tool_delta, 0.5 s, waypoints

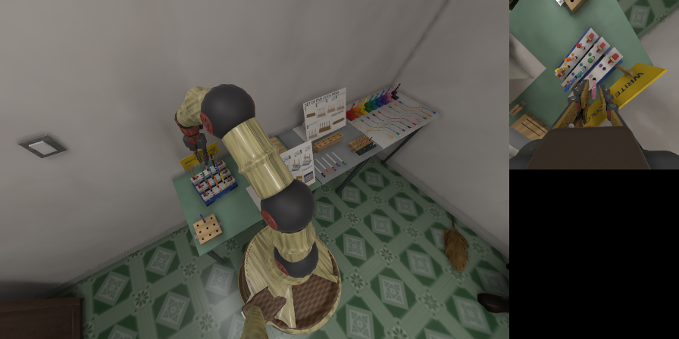R -274 724 564, 1 100 1, -99 1 11, 20. Camera 969, 0 82 57, 100 0 0

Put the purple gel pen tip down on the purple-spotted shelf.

R512497454
